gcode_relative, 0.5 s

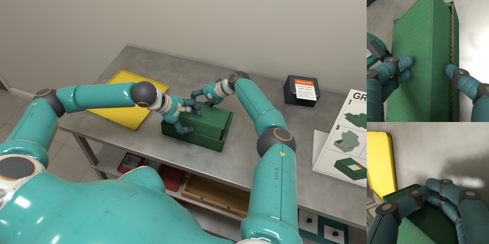R 609 47 901, 2 67 -74, 3 -74 -67, 0, tips 0 -3 145, 12 5 146, -12 5 146. L 468 6 973, 40 -51 -76, -88 2 -48, 45, tips 0 33 147, 12 -28 146, -12 -31 147. Base. Camera -40 -137 1633, 58 21 -79, 34 -94 0

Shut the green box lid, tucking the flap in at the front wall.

T2 G91 G1 X-2.8 Y0.5 Z-2.4 A2.3 B1.3 C1.4 S28.2
T2 M100 (thumb) 0.0 -2.4 -0.2
T2 M100 (middle) 0.0 1.6 0.1
